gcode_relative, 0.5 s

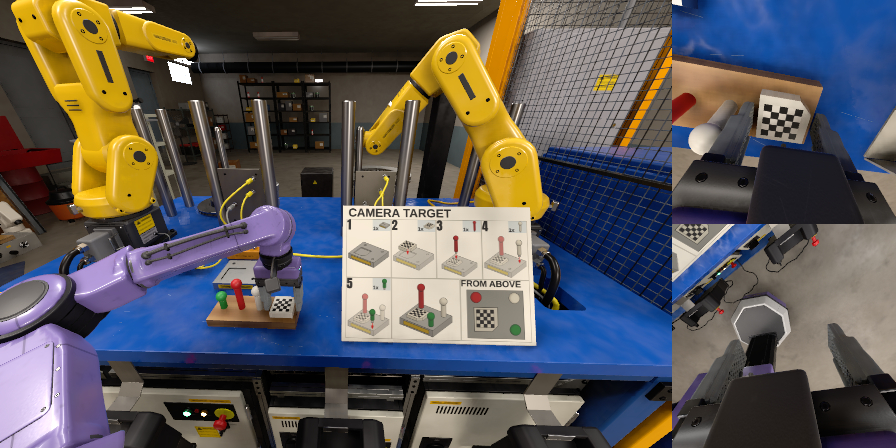R 429 -271 1196, 0 0 -100, 1 -100 0, 94. L 447 324 942, 0 0 -100, 38 -92 0, 66. Base. Camera 133 38 1353, 82 38 -44, 42 -91 0

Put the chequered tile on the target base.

T2 G91 G1 X0.1 Y-0.2 Z10.6 A0.1 B0.1 C0.5 S43.2
